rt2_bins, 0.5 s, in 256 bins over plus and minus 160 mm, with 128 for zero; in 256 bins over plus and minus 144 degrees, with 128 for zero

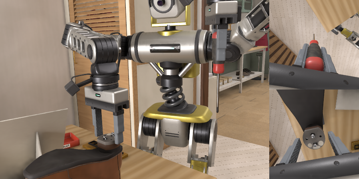R 533 -8 220, 0 0 -100, -32 -95 0, 66. L 390 232 406, 0 0 -100, -93 -38 0, 29. Base. Camera 1068 325 470, -88 -42 -21, -42 91 -4

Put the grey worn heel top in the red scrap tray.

0 128 128 126 128 128 128 121 128 128 128 128 128 128 254 128 128 128
